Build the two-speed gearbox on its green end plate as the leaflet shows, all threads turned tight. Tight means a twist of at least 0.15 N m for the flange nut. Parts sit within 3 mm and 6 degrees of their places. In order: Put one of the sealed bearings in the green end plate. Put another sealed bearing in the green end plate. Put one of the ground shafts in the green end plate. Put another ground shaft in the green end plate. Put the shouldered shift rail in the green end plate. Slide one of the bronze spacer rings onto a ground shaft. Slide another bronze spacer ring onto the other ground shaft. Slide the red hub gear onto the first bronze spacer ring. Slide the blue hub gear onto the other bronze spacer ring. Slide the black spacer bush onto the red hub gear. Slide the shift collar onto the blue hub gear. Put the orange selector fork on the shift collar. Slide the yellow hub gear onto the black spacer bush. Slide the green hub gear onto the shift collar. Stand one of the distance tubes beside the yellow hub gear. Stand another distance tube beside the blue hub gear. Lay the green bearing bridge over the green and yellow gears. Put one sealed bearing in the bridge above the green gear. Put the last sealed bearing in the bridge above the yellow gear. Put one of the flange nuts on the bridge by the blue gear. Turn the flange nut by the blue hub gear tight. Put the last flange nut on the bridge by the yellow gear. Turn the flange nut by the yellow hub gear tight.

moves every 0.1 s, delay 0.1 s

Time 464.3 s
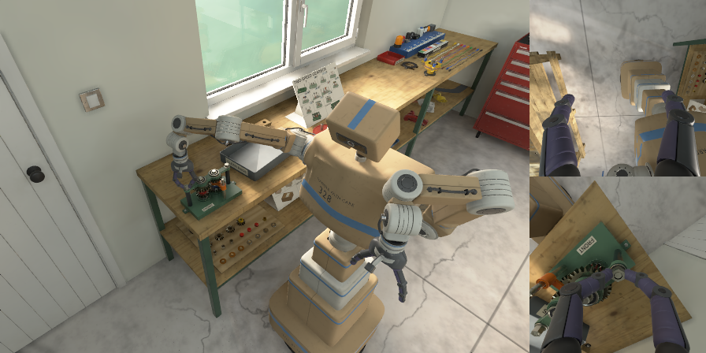C542 R412753516500600500400500501012t500486645i500515646e466672506 L572699368500600500432500573126t500575646i500426647e626635384

R503497500500543500500
R503497500500550500500t500529483i500456469
R503497500500551500500
R503497500500551500500
R503497500500552500500e503490508
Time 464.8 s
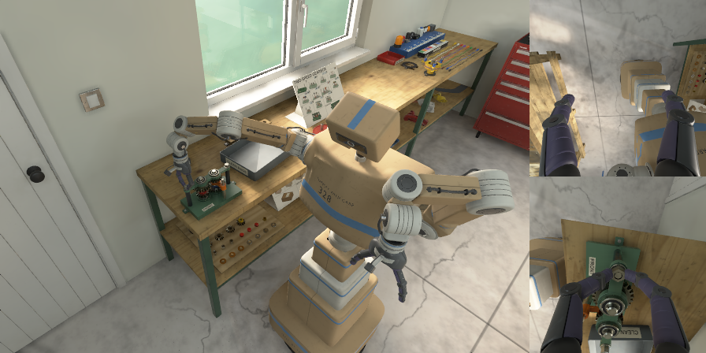C542 R412753516500600500431500573012t500486645i500515646e468668507 L572699368500600500432500573126t500575646i500426647e626635384

R503497500499551500500
R503497500499551500500
R503498500500551500500
R504497500500550500500
R504497500499551500500e500499504
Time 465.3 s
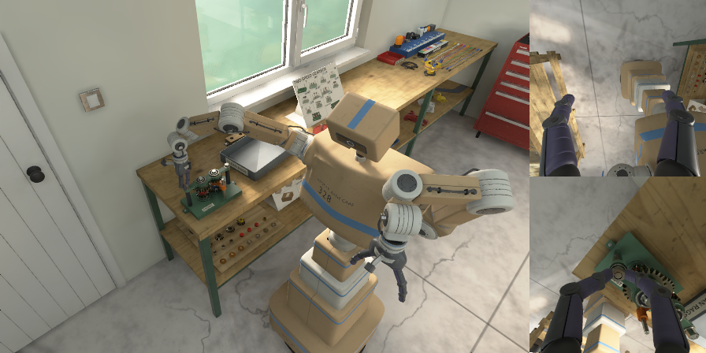C542 R412753516500600500521500598012t500486645i500515646e470663510 L572699368500600500432500573126t500575646i500426647e626635384

R503497500499550500500e499502501
R503498500499550500500
R503498499499550500500e500501501
R503498499500551500500e499503498
R503498499500551500500e499502499
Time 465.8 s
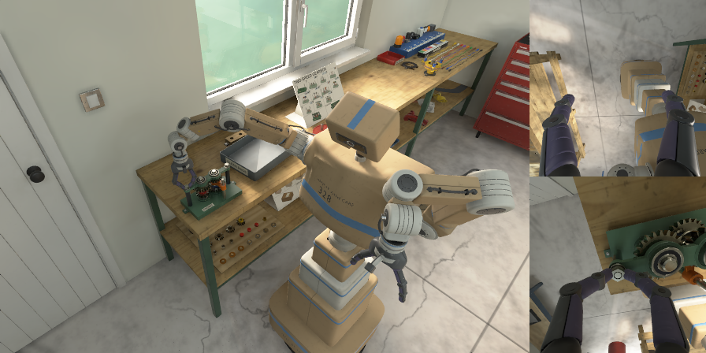C542 R412753516500600500592500538012t500486645i500514646e470662511 L572699368500600500432500573126t500575646i500426647e626635384

R503498499499550501500e499501500
R503498499499550501500e499502500
R503498499500552500500
R503498499500551500500e499502500
R503498499500551500500e498503498
